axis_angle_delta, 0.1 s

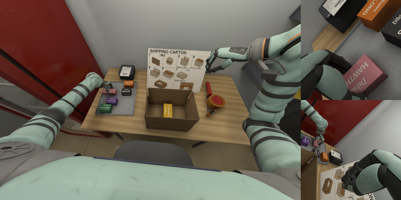R 396 -188 387, 15 21 -97, 55 79 26, 0, tips 10 35 104, 18 41 105, 3 42 105. L 531 366 24, -17 -1 -99, -98 -2 17, 41, tips 13 -9 104, 17 -62 105, 3 -63 105. Base. Camera 72 7 645, 54 5 -84, 9 -100 0

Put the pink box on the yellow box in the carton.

right position: 0.0 0.0 0.0; thumb: 0.0 0.1 -0.1; index: 0.0 -0.2 0.0; middle: 0.0 -0.1 -0.1
left position: 0.0 0.0 0.0; gripper: 2.6; thumb: 0.1 -1.8 -0.2; index: 0.0 1.2 -0.2; middle: 0.0 0.7 -0.1
base: 0.0 0.0 0.0
